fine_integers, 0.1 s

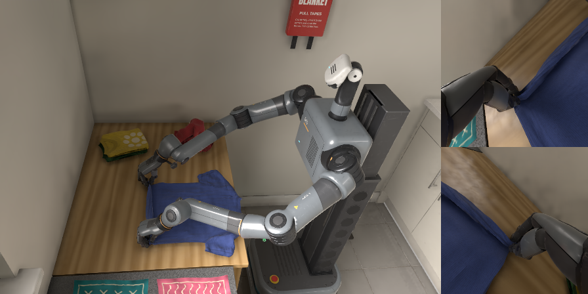R 761 -111 21, 1 1 -100, 99 17 1, 0, tips 16 41 123, 24 53 125, 6 55 126, -13 54 122. L 745 181 20, 1 0 -100, -99 17 -1, 0, tips 15 -41 123, 24 -55 125, 6 -56 125, -13 -54 121. Base. Camera 659 967 1156, -14 -75 -65, -99 12 8
76123,-11117,2057,20227,24036,227,0,1556,4121,12298,2396,5257,12484,560,5476,12571,-1315,5374,12176,74501,18064,1957,-20230,23927,-115,0,1541,-4128,12335,2420,-5519,12521,560,-5604,12481,-1315,-5364,12138,0,0,0

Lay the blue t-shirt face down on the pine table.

76503,-11102,2033,20221,24034,231,3783,1656,1721,12398,2596,7557,12484,560,7376,12571,-1515,7274,12176,74827,17993,1932,-20227,23931,-119,3855,1740,-1628,12335,2620,-7619,12421,560,-7304,12381,-1515,-7264,12138,-2,0,1
